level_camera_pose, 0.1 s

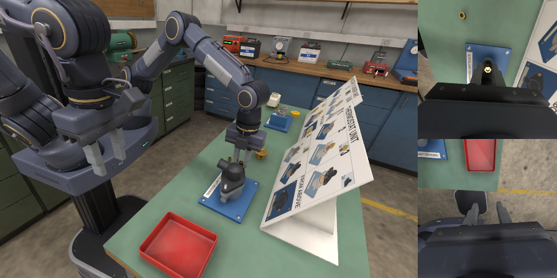R -175 250 296, 0 100 0, -36 0 -93, 40. L 126 400 497, 0 100 0, 89 0 -46, 21. Camera 493, 3 54 84, 100 -6 0
R456562324500600500464500407040 L531600374500600500589500454021

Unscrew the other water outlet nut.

L531600374500600500555500417021
